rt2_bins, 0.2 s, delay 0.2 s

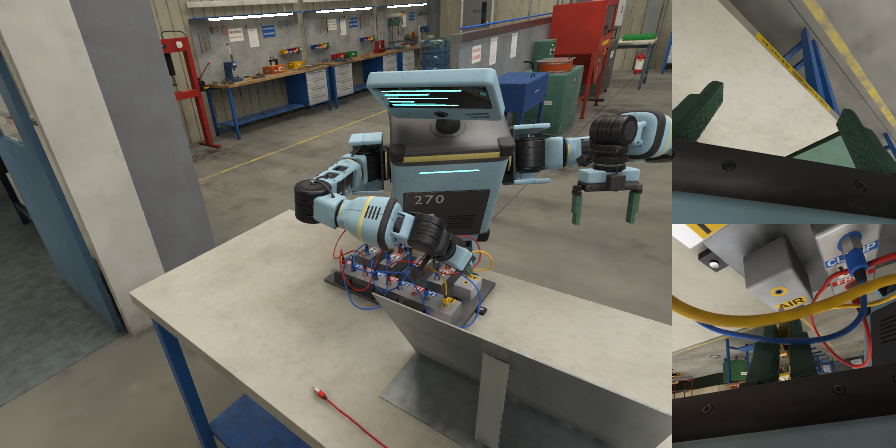R 418 10 102, -43 51 -74, -76 -65 0, 10. L 372 336 207, 19 0 -98, 0 100 0, 110. Base. Camera 1287 -168 686, -88 -14 -45, -11 99 -10

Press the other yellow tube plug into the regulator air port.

0 128 127 133 147 144 129 254 128 128 128 128 128 128 0 128 128 128
